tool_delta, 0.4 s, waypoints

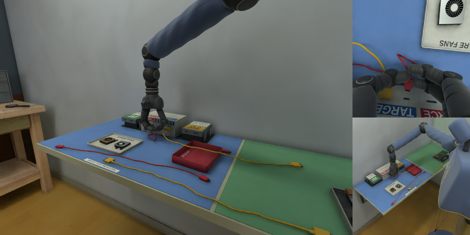R -104 286 813, 3 100 -2, -90 3 43, 0, tips 0 -14 159, 15 2 160, -15 12 161. Base. Camera 332, 0 26 97, 100 -2 0

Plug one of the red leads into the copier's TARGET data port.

R498499499503497500500t500505497i500497498m500493497 B500500500
